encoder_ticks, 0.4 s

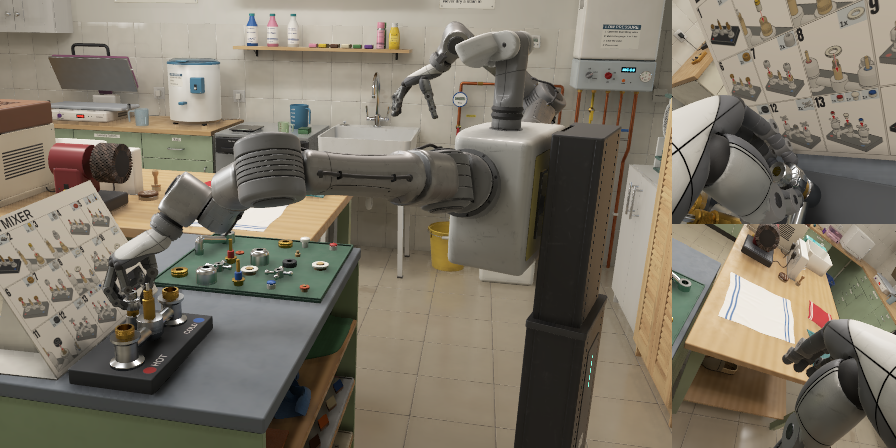R joints 26 98 16 111 -84 92 -150, 445 -400 1238, 0 0 -100, 100 0 0, 104, tips 9 -10 133, 25 112 135, 7 113 135, -11 113 131. L joints 72 90 -92 115 51 -74 115, 600 545 953, 4 1 -100, -49 -87 -3, 22, tips 16 -32 134, 26 -70 135, 6 -71 135, -11 -47 60. Torso joints 696. Base. Camera -351 1360 1464, 49 -82 -28, -86 -52 2
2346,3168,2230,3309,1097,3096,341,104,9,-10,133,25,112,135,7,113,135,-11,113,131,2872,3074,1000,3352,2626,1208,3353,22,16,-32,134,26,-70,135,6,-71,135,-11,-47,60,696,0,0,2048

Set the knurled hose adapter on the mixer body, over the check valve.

2343,3166,2229,3312,1093,3094,341,104,9,-10,133,25,112,135,7,113,135,-11,113,131,2838,3175,972,3326,2642,1657,2838,7,14,-67,119,24,-53,129,6,-54,128,-11,-46,61,698,0,0,2048
